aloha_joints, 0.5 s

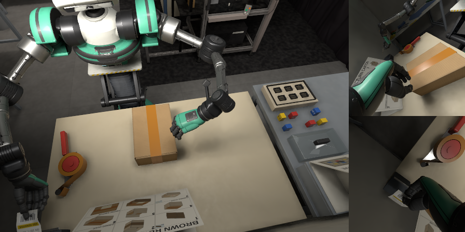R joints 76 40 -60 74 54 -72 -151, 719 -276 1000, 94 0 -34, -34 0 -94, 0, tips 15 43 124, 20 53 125, 4 53 125, -12 49 122, -27 50 110. L joints 75 61 -56 81 119 -87 -67, 505 271 1020, -1 -14 -99, -6 99 -13, 12, tips 15 -33 124, 21 -61 125, 4 -61 126, -12 -61 122, -28 -63 109. Torso joints 259. Base. Camera 846 185 1711, -50 9 -86, 17 99 0
[1.301, 1.060, -0.979, 1.422, 2.082, -1.516, -1.161, 0.13, 0.015, -0.033, 0.124, 0.021, -0.061, 0.125, 0.004, -0.061, 0.126, -0.012, -0.061, 0.122, -0.028, -0.063, 0.109, 1.329, 0.691, -1.041, 1.288, 0.947, -1.261, -2.634, 0.00, 0.015, 0.043, 0.124, 0.020, 0.053, 0.125, 0.004, 0.053, 0.125, -0.012, 0.049, 0.122, -0.027, 0.050, 0.110, 0.259, 0.000, 0.000, 0.000]

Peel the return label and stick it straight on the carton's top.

[1.303, 1.060, -0.979, 1.423, 2.082, -1.516, -1.159, 0.14, 0.015, -0.033, 0.124, 0.021, -0.060, 0.125, 0.004, -0.061, 0.126, -0.012, -0.061, 0.122, -0.028, -0.063, 0.109, 1.322, 0.797, -1.059, 1.536, 0.962, -1.339, -2.496, 0.00, 0.017, 0.058, 0.117, 0.020, 0.044, 0.121, 0.005, 0.047, 0.123, -0.012, 0.049, 0.122, -0.027, 0.050, 0.110, 0.258, 0.000, 0.000, 0.000]
